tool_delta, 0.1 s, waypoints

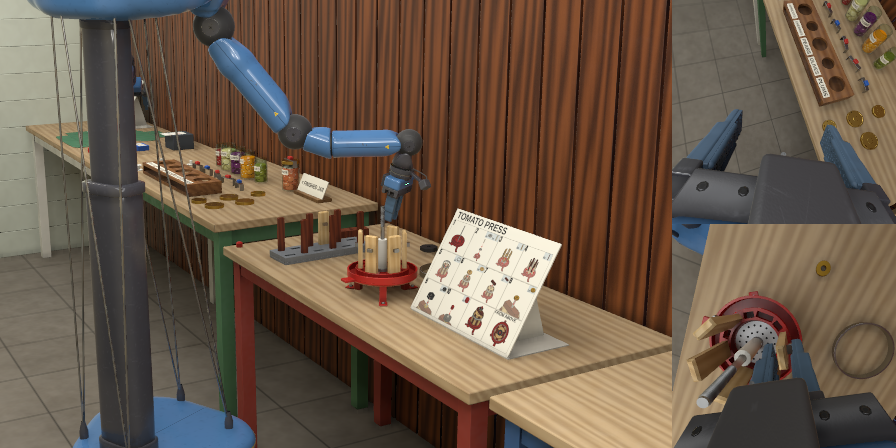R 153 699 2837, -22 97 13, 50 -1 87, 20. L -719 477 3564, -4 74 67, 100 0 6, 94. Base. Camera 1673, 0 25 97, 100 0 0

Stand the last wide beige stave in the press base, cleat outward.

R538523504503497488508 L500500501500500500500 B500500500
